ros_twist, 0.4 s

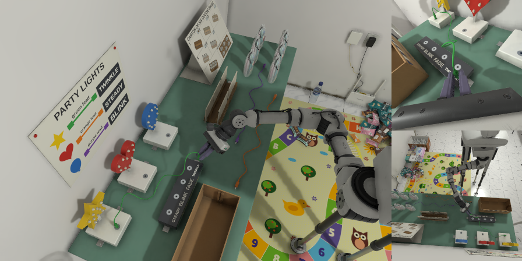R 776 -143 95, 53 55 -64, 72 -69 0, 12. Base. Camera 630 452 1105, 16 -57 -80, -96 -28 0

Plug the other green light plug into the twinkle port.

twist: {linear: {x: 0.062, y: 0.065, z: -0.036}, angular: {x: 0.00, y: 0.00, z: 0.00}}
gripper: {position: 0.000}
cmd_vel: {linear: {x: 0.000, y: 0.000}, angular: {z: 0.000}}
